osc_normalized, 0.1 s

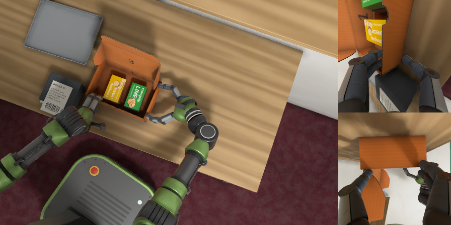R 522 1 862, -22 87 -45, -96 -26 -4, 102, tips 0 -59 146, 12 60 146, -12 60 147. L 396 181 831, 66 15 -74, -72 -17 -67, 33, tips 0 26 146, 12 -25 147, -12 -25 147. Base. Camera 326 -180 2309, 13 8 -99, 56 -83 0

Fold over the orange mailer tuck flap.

[-0.001, 0.001, -0.009, 0.019, -0.033, -0.002, -0.38, 0.000, -0.008, -0.002, 0.000, 0.000, 0.000, 0.000, 0.000, 0.000, 0.024, 0.007, 0.037, 0.009, -0.013, -0.009, 0.16, 0.000, 0.000, 0.000, 0.000, -0.013, -0.006, 0.000, -0.012, -0.005, 0.000, 0.000, 0.000]
